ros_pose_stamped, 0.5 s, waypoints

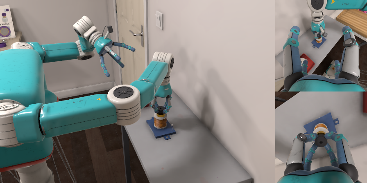R 565 -99 104, -2 3 -100, 94 34 -1, 30, tips 0 -22 124, 22 0 124, 0 22 124, -22 0 123. L 437 27 286, 51 -63 -58, -28 -76 58, 126, tips 0 72 123, 73 0 123, 0 -72 123, -73 0 123. Base. Camera 211 -918 711, 26 82 -51, 95 -32 -4
right_pose: {position: {x: 0.5647, y: -0.0989, z: 0.1040}, orientation: {x: -0.576, y: -0.817, z: -0.005, w: 0.017}}
right_gripper: {position: 0.0300}
right_thumb: {thumb_x: 0.0000, thumb_y: -0.0217, thumb_z: 0.1238}
right_index: {index_x: 0.0216, index_y: 0.0000, index_z: 0.1239}
right_middle: {middle_x: 0.0000, middle_y: 0.0217, middle_z: 0.1236}
right_ring: {ring_x: -0.0220, ring_y: 0.0000, ring_z: 0.1233}
left_pose: {position: {x: 0.4373, y: 0.0268, z: 0.2858}, orientation: {x: 0.888, y: -0.041, z: 0.306, w: 0.342}}
left_gripper: {position: 0.1261}
left_thumb: {thumb_x: 0.0000, thumb_y: 0.0725, thumb_z: 0.1232}
left_index: {index_x: 0.0729, index_y: 0.0000, index_z: 0.1232}
left_middle: {middle_x: 0.0000, middle_y: -0.0725, middle_z: 0.1230}
left_ring: {ring_x: -0.0726, ring_y: 0.0000, ring_z: 0.1230}
base: {forward: 0.0000, left: 0.0000, turn_left: 0.000}

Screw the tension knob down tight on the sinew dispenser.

right_pose: {position: {x: 0.5648, y: -0.0993, z: 0.1040}, orientation: {x: -0.933, y: -0.358, z: 0.006, w: 0.015}}
right_gripper: {position: 0.0123}
right_thumb: {thumb_x: 0.0000, thumb_y: -0.0062, thumb_z: 0.1157}
right_index: {index_x: -0.0010, index_y: 0.0000, index_z: 0.1118}
right_middle: {middle_x: 0.0000, middle_y: 0.0006, middle_z: 0.1128}
right_ring: {ring_x: -0.0014, ring_y: 0.0000, ring_z: 0.1129}
left_pose: {position: {x: 0.4383, y: 0.0266, z: 0.2857}, orientation: {x: 0.888, y: -0.041, z: 0.306, w: 0.342}}
left_index: {index_x: 0.0723, index_y: 0.0000, index_z: 0.1233}
left_middle: {middle_x: 0.0000, middle_y: -0.0728, middle_z: 0.1229}
left_ring: {ring_x: -0.0723, ring_y: 0.0000, ring_z: 0.1231}
base: {forward: 0.0001, left: 0.0000, turn_left: 0.000}
